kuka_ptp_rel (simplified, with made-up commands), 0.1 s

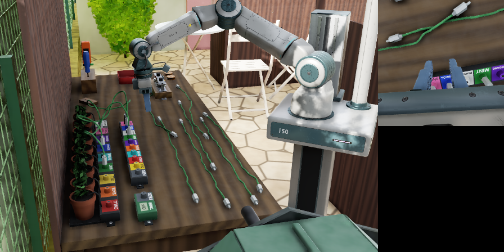R joints 99 60 52 75 133 -72 -165, 251 -573 107, -4 7 -100, 85 52 0, 29. Torso joints 563. Base. Camera 1598 255 699, -83 -40 -39, -44 90 0

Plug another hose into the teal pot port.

PTP_REL {A1 -1.22, A2 2.00, A3 0.22, A4 -4.24, A5 0.91, A6 -6.13, A7 0.73}
